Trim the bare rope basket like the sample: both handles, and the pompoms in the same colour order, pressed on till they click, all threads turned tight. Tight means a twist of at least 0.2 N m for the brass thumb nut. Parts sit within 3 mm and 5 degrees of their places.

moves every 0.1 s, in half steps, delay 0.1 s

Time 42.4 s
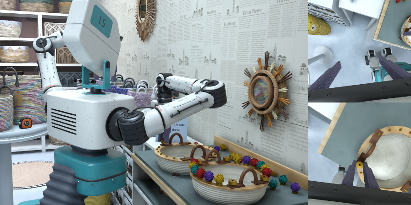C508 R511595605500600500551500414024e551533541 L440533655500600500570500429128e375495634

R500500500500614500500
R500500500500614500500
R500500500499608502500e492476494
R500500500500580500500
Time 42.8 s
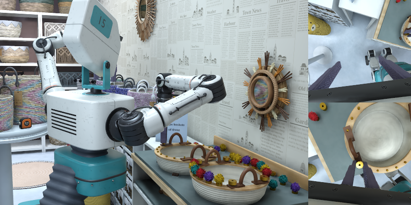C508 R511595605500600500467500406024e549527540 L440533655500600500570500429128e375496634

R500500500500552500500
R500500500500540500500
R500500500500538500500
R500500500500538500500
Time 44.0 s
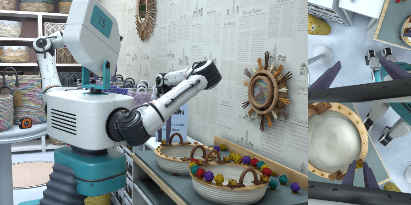C508 R512595605500600500413500549024e543515537 L440533655500600500570500429128e375496634

R500500500500614500500
R500500500500614500500
R500500500500614500500
R500500500500612500500e466464497
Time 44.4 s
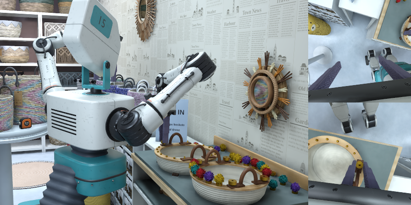C508 R512595605500600500482500598024e537508537 L440533655500600500570500429128e375496634

R500500500500604500500
R500500500500566500500
hold
hold
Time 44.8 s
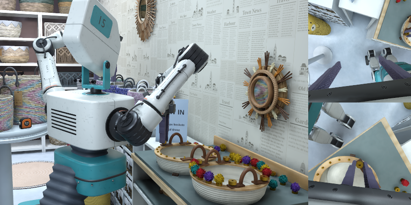C508 R512595605500600500542500591024e532503536 L440533655500600500570500429128e375496634

hold
R500500500500500500510
R500500500500500500507
hold
hold
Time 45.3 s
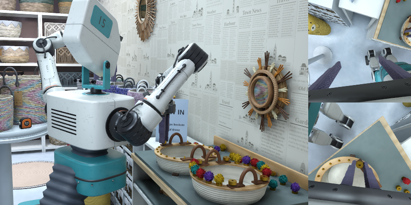C508 R512595605500600500542500591033e532503536 L440533655500600500570500429128e375496634

R500500500500474500500
R500500500500428500500
R500496500500396500500
R500486500500388500500
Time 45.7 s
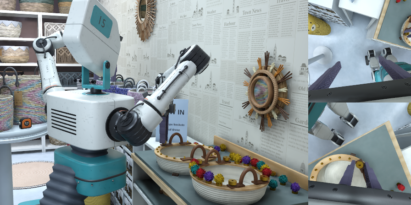C508 R511595605500600500507500600031e536507537 L440533655500600500570500429128e375496634

R500482500500388500500e524524496
R500482500500386500500e521522497
R502486501500386500500e522526500
R502494501500388500500e523530502
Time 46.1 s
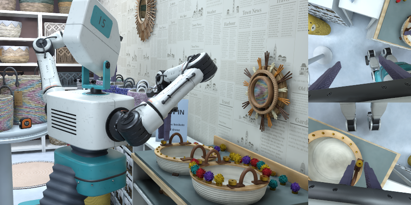C508 R511591605500600500428500569031e542513537 L440533655500600500570500429128e375496634

R500498500500388500500
R498500499500386500500
R500500500500386500500e516528503
R500500500500386500500
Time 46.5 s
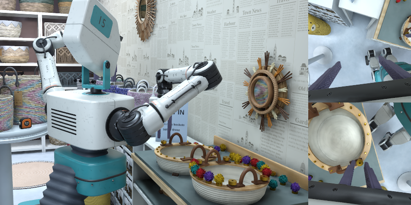C508 R512591605500600500401500489031e546520538 L440533655500600500570500429128e375496634

R500500500500386500500
R500502500500388500500e513526506
R500506500500388500500
R500512500500386500500
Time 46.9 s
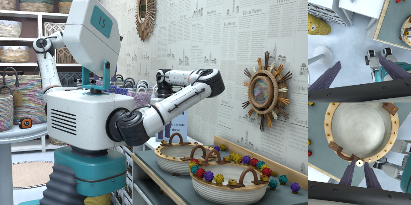C508 R512591605500600500444500417031e549527539 L440533655500600500570500429128e375496634

R500518500500386500500e512530508
R500520500500386500500e507524508
R500514500500386500500
R500506500500388500500
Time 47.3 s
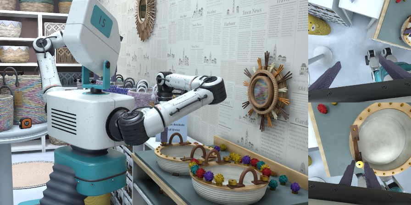C508 R512594605500600500528500404031e551533541 L440533655500600500570500429128e375496634

R500502500500388500500
R498500499498386499500
R500500500498412499500
R499500502500458500500
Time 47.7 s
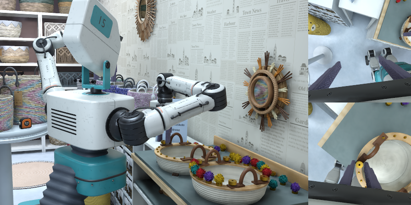C508 R511595605500600500590500457031e552538543 L440533655500600500570500429128e375496634

hold
R500500500
hold
R500500500500502500469
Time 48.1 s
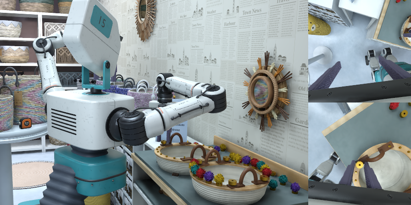C508 R512595605500600500594500466031e552539543 L440533655500600500570500429128e375496634

hold
hold
hold
hold
